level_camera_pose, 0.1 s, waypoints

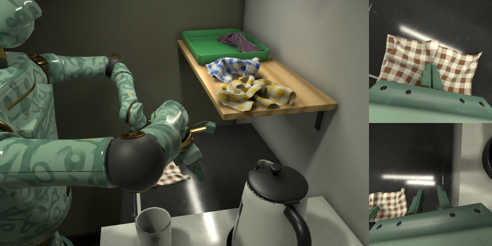R 32 553 702, 35 92 15, 41 0 -91, 32. L -105 650 923, 35 93 13, 35 0 -94, 2. Base. Camera 679, -1 48 87, 100 1 0
R508638426535592515541500409032 L474662481535593513535500406002 B500500500

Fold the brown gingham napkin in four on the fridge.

R508638426535593515540500408032 L474660480535593512535499406002
